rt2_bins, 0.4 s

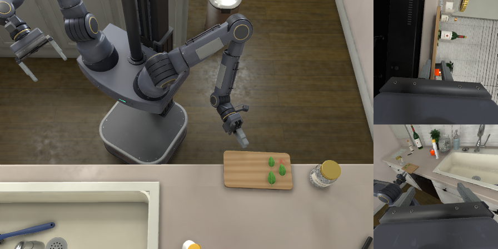R 345 -65 318, 24 87 -43, 92 -34 -17, 110. L 98 626 13, 56 83 -4, 2 4 100, 25. Camera 693 649 1296, -38 -19 -90, -52 86 4

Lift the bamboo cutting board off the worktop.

0 128 128 128 128 128 128 0 144 142 125 133 125 126 206
